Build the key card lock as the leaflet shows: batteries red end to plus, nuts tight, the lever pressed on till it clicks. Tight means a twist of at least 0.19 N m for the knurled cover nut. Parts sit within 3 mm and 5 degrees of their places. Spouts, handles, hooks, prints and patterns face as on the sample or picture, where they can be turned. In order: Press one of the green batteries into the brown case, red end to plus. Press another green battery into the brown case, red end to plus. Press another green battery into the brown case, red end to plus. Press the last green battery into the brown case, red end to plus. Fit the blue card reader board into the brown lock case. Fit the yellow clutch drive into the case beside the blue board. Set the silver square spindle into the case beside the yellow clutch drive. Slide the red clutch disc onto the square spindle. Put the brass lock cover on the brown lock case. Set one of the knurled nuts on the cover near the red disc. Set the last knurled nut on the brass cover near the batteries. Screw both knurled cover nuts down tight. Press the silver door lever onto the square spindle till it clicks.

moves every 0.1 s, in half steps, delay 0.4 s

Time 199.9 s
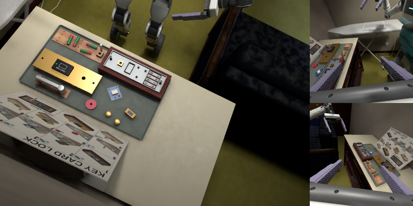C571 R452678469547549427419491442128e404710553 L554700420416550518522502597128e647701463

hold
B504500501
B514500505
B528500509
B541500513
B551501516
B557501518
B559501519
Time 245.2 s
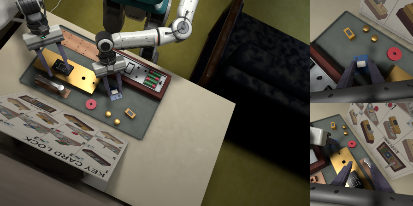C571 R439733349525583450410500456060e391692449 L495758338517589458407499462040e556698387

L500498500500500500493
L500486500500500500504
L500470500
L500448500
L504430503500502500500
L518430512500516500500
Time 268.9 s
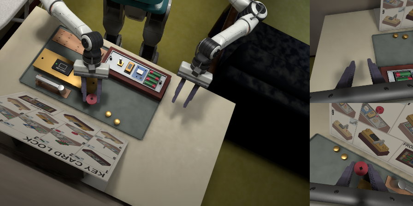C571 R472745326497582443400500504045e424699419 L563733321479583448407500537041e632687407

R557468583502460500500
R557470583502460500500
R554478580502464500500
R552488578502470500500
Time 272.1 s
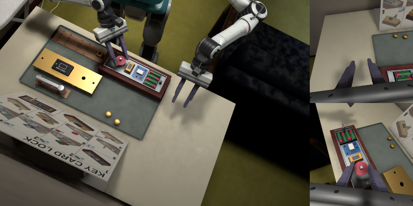C571 R501740369532582453418500443045e412702428 L563733321479583448407500537041e632687407

R500510500
hold
R500504500
hold
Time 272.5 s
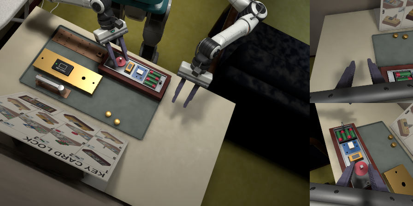C571 R501742369532583453418500443045e412704429 L563733321479583448407500537041e632687407

hold
R500500500
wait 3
R500500500500500500510
R500502500
hold
R500502500
hold
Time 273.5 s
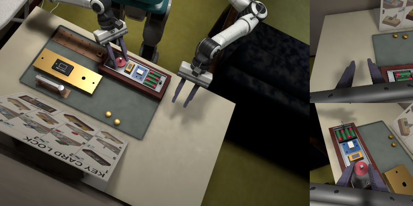C571 R501743369532582453418500443045e412704429 L563733321479583448407500537041e632687407

hold
R500498500
R500482500
R500460500
R498442500
R490436498502504500507
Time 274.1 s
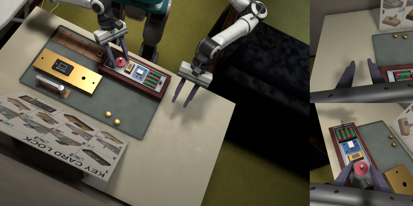C571 R501743369532582453418500443055e412704429 L563733321479583448407500537041e632687407

R467452491504524501500
R442474486507546504500
R436490485509558504500
R440500486509566504500
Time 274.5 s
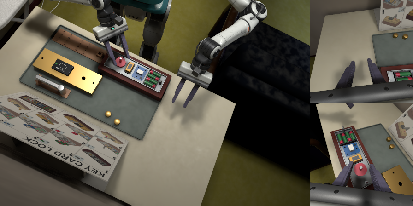C571 R500736369532582453418500443055e412701427 L563733321479583448407500537041e632687407

R443506491512568502500
R444506493512568500500e521470478
R446506493510568500500e508444479
R446508495511568498500e508436481
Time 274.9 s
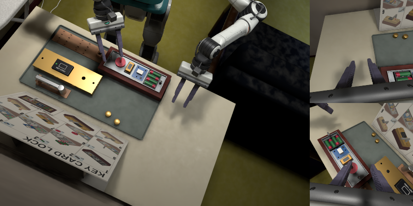C571 R490728366516585450405501470062e413696425 L563733321479583448407500537041e632687407

R448508496511568496500e507438485
R450510496511568494500e506442489
R452510497509568494500e505446493 Le500500500
R452510497507568493500e503450496 Le500500500
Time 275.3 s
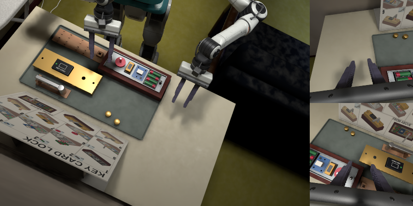C571 R477730364490589456402500522062e416689420 L563733321479583448407500537041e632687407

R454510497506568491500e502474498
R456510497504568491500e500488500 Le500500500
R456514497504568491500e500488500
R456512495502568488500e493496505
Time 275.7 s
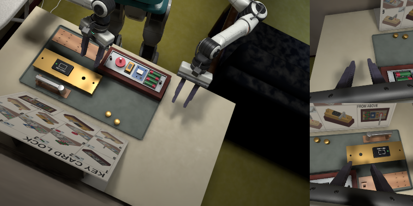C571 R466732363475593473427500568062e418677418 L563733321479583448407500537041e632687407

R458514496500568488500
R458518496500566490500
R456522493500564490500
R455530491498562491500
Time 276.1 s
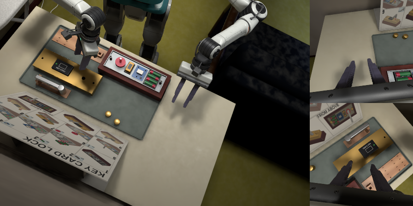C571 R456734363472596492471500596062e418672417 L563733321479583448407500537041e632686407

R465536493497542493500
R480536496498518498500
R492524498
hold
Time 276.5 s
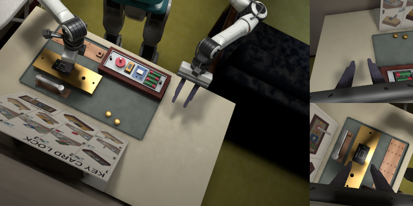C571 R446738362480598505523500597062e415675419 L563733321479582448407500537041e632687407

hold
R500500500
R500502500
R500514500
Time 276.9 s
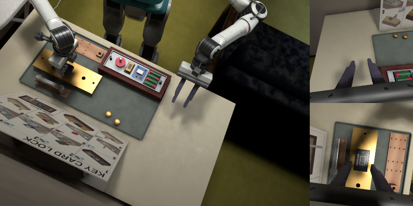C571 R441745360484598508542500591062e414679420 L563733321479583448407500537041e632687407

R500526500
R500526500
R500520500
R500512500
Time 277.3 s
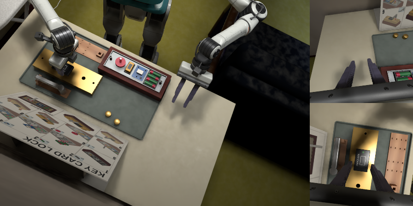C571 R441746360484598507542500591062e414679420 L563733321479583448407500537041e632687407

R500506500500500500476
hold
hold
hold
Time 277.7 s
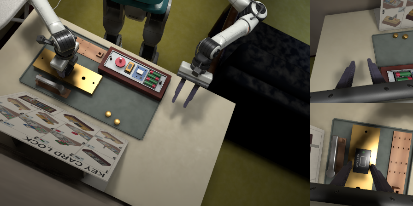C571 R441751361484598507542500591062e414681420 L563733321479583448407500537041e632687407

R500498500
R500484500
R500464500
R500434500
R502408500500498500500
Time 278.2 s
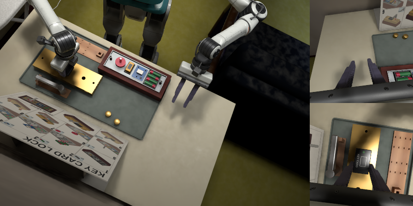C571 R441751361484598507542500591050e414681420 L563733321479583448407500537041e632687407

R515400499500488500500
R531410498500476500500e516446491
R542434496500458500500e518444493
R549456498500440500500
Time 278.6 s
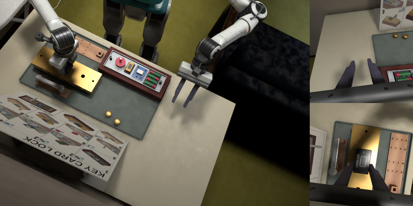C571 R441744361484598507542500591050e414678420 L563733321479583448407500537041e632687407

R552474496500432500500
R552482496500430500500
R550486496500430500500
R552488496500432500500
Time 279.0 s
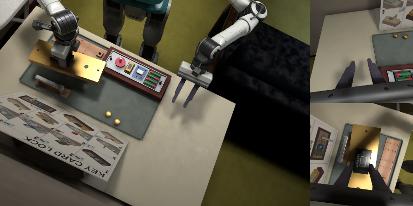C571 R447725360483598504523500597050e416666419 L563733321479583448407500537041e632687407

R554490496500432498500
R554492494500430498500
R554494496500430500500
R556494497500432500500
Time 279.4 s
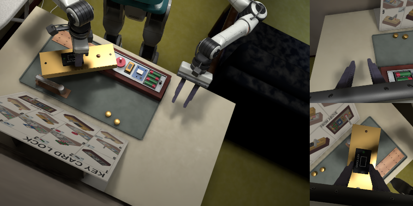C571 R458721359483598495470500595050e419664418 L563733321479583448407500537041e632687407

R555494499500432500500
R555496499500430500500
R555498499500430500500
R555498499498430500500
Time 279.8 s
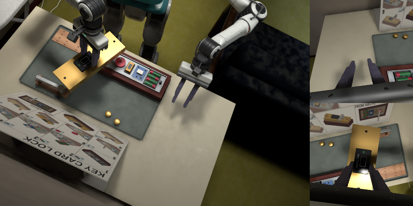C571 R470719358489599487425500566050e422663416 L563733321479583448407500537041e632687407

R555496499498430500500
R555496499500430500500
R555498501500430500500
R555500501500432500500
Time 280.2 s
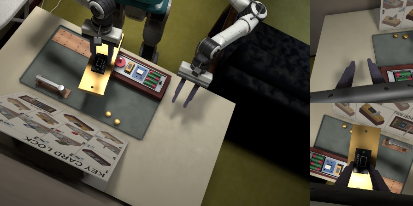C571 R482718358497599483402500518050e426664414 L563733321479583448407500537041e632687407

R555500501500432500500
R555502501500430500500
R561506502498430500500
R565512503498434500500
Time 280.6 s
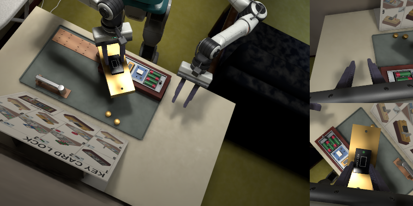C571 R495718358506598484407500464050e431665412 L563733321479583448407500537041e632687407

R555528503500454500500
R539542500500476500500
R520546500
R506542501
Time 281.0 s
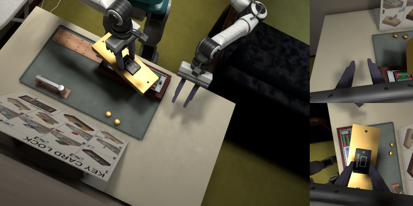C571 R508719358513599489438500421050e439667409 L563733321479583448407500537041e632687407

R500526500
hold
hold
hold
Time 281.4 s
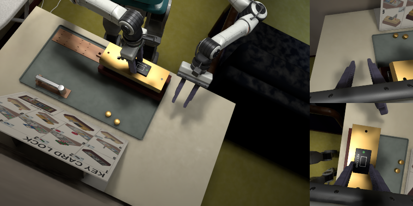C571 R517728358515599493458500409050e447671407 L563733321479583448407500537041e632687407

hold
R500498502500498500500
R501498504
R503500507
R503500507
R502500509
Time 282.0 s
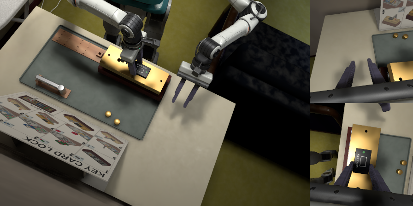C571 R517731358515599492458500409050e446673407 L563733321479583448407500537041e632687407

R504500509
R505500507
R503498507
R502500509
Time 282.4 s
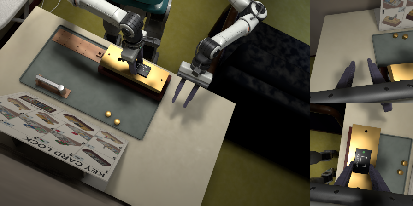C571 R517731359515599493459500409050e446673407 L563733321479583448407500537041e632687407

R501502506
R500506502
R500508500
R500510500
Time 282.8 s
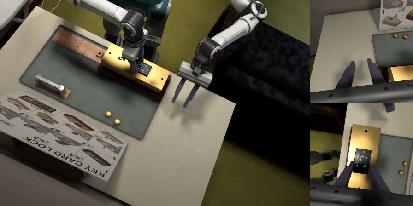C571 R518732361515599493459500409050e446673407 L563733321479583448407500537041e632687407

R500508500
R500508500
R500508500
R500508500
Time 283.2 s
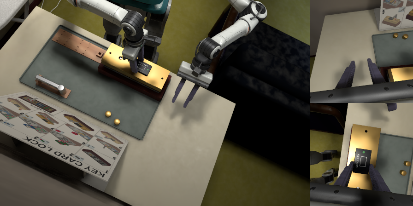C571 R518733362515599493459500409050e445674407 L563733321479583448407500537041e632687407

R500508500
R500508500
R500508500
R500508500
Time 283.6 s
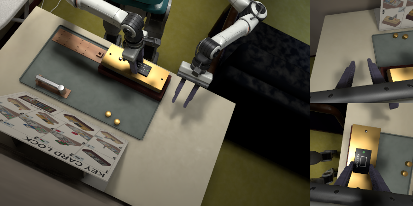C571 R518735362515599493459500409050e445675407 L563733321479583448407500537041e632687407

R500508502
R500508502
R500508500
R498508500
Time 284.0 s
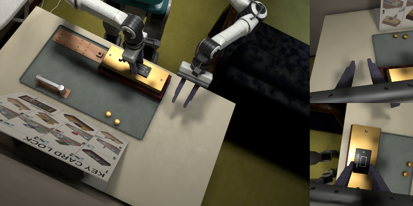C571 R518737362516598492459500409050e445676407 L563733321479583448407500537041e632687407

R500504500
hold
R500504500500500500500
R500498500
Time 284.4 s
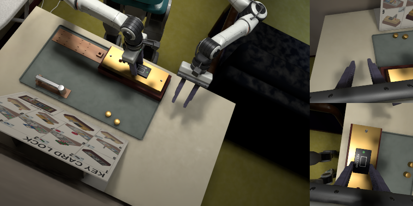C571 R518740362516598493459500409050e445677408 L563733321479583448407500537041e632687407

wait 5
R500500500500500500510
R500500500500500500507
hold
hold
hold
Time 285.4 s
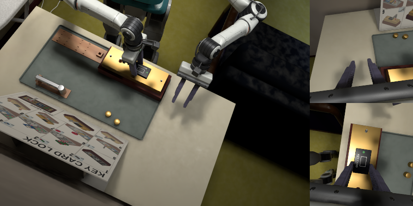C571 R518740362516598492459500409050e445677408 L563733321479583448407500537041e632687407

hold
R500494500
R500476500
R496460497500500500483
R491458486500502500500
R482466468498508498500
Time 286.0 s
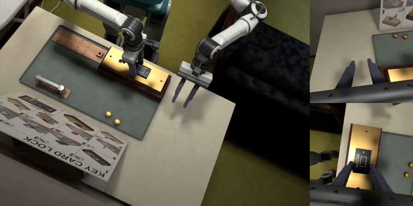C571 R518740362516598492459500409057e445677408 L563733321479583448407500537041e632687407

R468486443496518491500
R456504422491528484500
R452518413487536481500
R452524413487538483500
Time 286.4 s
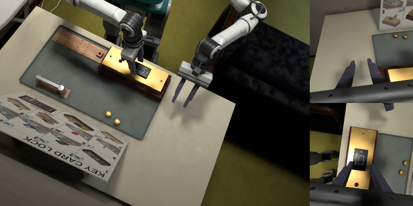C571 R517732359516598492457499410057e445674408 L563733321479583448407500537041e632687407

R452528413485538485500
R454532413483538484500
R452534413482538486500
R453538417482536486500
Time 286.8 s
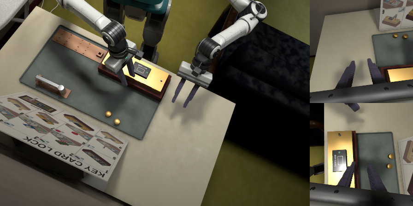C571 R507733342524595481438500422040e440676409 L563733321479583448407500537041e632687407

R456544424482532488500
R462548435485526493500
R477546461493514496500
R493536484496504499500
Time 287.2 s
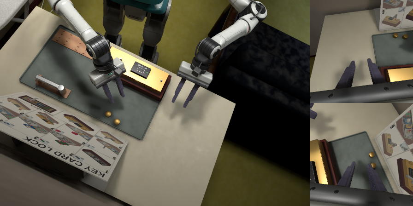C571 R497740323526589462418500443040e436682410 L563733321479583448407500537041e632687407

R499518496
hold
hold
R500510500498516502500
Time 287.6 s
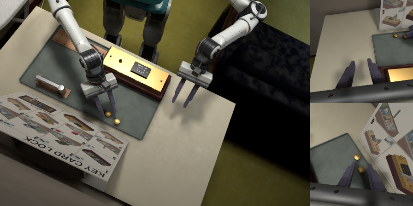C571 R490750312524584452410501456040e438688410 L563733321479583448407500537041e632687407

R500520500498530502500
R500522500498522500500
R500518500
R500512502
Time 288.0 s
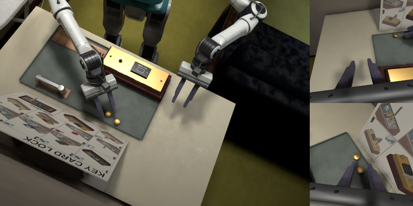C571 R490752311523584450409500458040e438690410 L563733321479583448407500537041e632687407

R500506500
R500502500
hold
R500500500500500500476
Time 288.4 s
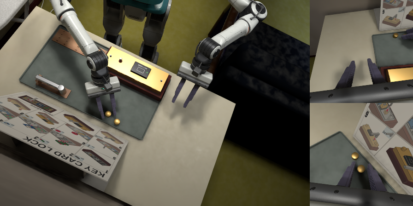C571 R490756311516583447405499470040e439691410 L563733321479583448407500537041e632687407

hold
hold
hold
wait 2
R500498502
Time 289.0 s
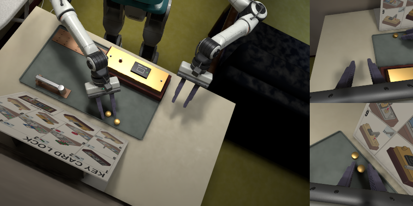C571 R490757311516583447405499470040e439691411 L563733321479583448407500537041e632687407

R501484504
R500468510
R499454535
R498444563
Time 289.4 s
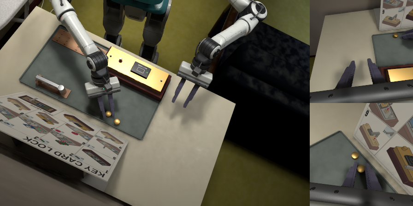C571 R490757311516583447405499470026e439691411 L563733321479583448407500537041e632687407

R498448581
R499454587
R500460592
R500462594
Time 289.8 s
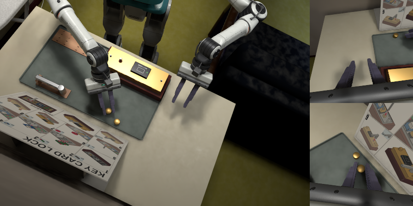C571 R490750315516583446405499470026e434688411 L563733321479583448407500537041e632687407

R499464596
R499466596
R501470596
R501474596e469484522
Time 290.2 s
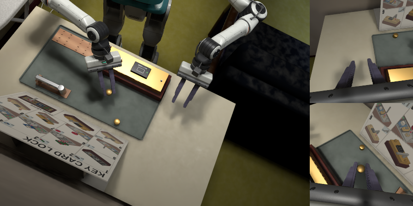C571 R489740334516583446405499470026e420683417 L563733321479583448407500537041e632687407

R500484594e476484520
R499494586e478494518
R499510557e483502513
R500522529
